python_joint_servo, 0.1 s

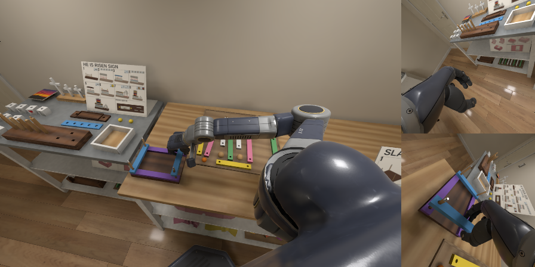R joints 65 79 -104 112 53 -47 9, 478 -196 86, 19 -21 -96, 70 71 -1, 29, tips 15 25 124, 24 69 125, 6 69 125, -10 41 65, -21 39 59. L joints 87 56 -49 118 58 -102 13, 386 410 221, 0 0 -100, -99 -17 0, 32, tips 15 -23 124, 23 -70 125, 7 -70 125, -10 -40 66, -22 -39 59. Torso joints 579. Base. Head -34 46. Camera 99 -45 621, 57 -39 -72, -56 -83 0
right.servo_j([1.127, 1.383, -1.807, 1.957, 0.925, -0.824, 0.155])
right.gripper.move(0.029)
right.move_thumb(0.015, 0.025, 0.124)
right.move_index(0.024, 0.069, 0.125)
right.move_middle(0.006, 0.069, 0.125)
right.move_ring(-0.010, 0.041, 0.065)
right.move_little(-0.021, 0.039, 0.059)
left.servo_j([1.523, 0.982, -0.860, 2.055, 1.015, -1.774, 0.218])
left.gripper.move(0.032)
left.move_thumb(0.015, -0.023, 0.124)
left.move_index(0.023, -0.070, 0.125)
left.move_middle(0.007, -0.070, 0.125)
left.move_ring(-0.010, -0.040, 0.066)
left.move_little(-0.022, -0.039, 0.059)
torso.move(0.579)
base.move(0.000, 0.000, 0.000)
head.move(-0.600, 0.804)

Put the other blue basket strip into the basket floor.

right.servo_j([1.120, 1.349, -1.829, 2.004, 0.710, -0.875, 0.238])
right.move_ring(-0.010, 0.040, 0.066)
left.move_middle(0.006, -0.071, 0.125)
left.move_little(-0.021, -0.039, 0.058)
